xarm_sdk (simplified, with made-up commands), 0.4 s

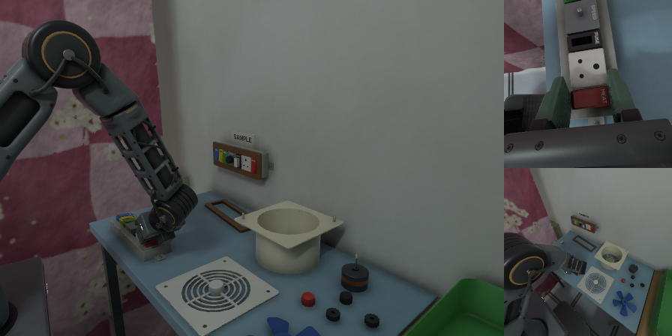R 415 180 857, -9 77 -63, 99 12 0, 44. Base. Camera 207 -607 1242, 52 81 -27, 84 -55 -1
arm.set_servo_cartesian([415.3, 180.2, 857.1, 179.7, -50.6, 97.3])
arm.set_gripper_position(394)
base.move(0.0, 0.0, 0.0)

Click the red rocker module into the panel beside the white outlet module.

arm.set_servo_cartesian([415.7, 180.5, 841.4, 180.2, -50.0, 96.9])
arm.set_gripper_position(304)
